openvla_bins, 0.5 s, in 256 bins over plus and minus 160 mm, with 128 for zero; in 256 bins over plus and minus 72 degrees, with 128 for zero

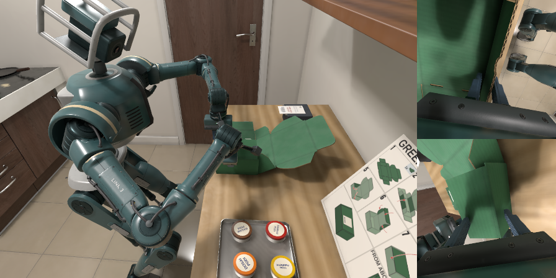R 83 51 876, 13 26 96, -5 96 -26, 76. L 45 12 1035, 5 83 56, -99 -2 13, 22. Base. Camera 1417, -6 -82 -57

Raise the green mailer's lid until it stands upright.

128 128 128 128 128 128 176 130 77 105 121 118 124 41 128 128 128
